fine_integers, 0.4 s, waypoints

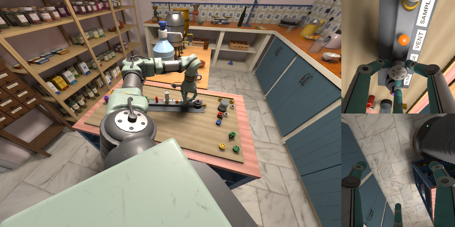R 396 -381 268, 0 0 -100, 0 100 0, 142, tips 0 -82 147, 71 41 147, -71 41 147. L 431 516 73, 0 0 -100, -13 99 0, 37, tips 0 26 147, 23 -13 147, -23 -14 147. Base. Head 61 48. Camera 63 70 570, 32 59 -74, 87 -48 0
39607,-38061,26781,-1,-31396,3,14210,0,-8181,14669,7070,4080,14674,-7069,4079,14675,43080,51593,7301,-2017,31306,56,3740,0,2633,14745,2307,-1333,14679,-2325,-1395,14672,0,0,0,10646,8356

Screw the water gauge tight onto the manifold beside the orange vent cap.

39598,-38095,26771,-4,-31407,-8,14210,0,-8180,14669,7068,4079,14675,-7068,4079,14675,43117,51497,7310,-207,31385,27,1940,0,1072,14124,685,-432,13940,-767,-386,13936,-9,3,0,10644,8356
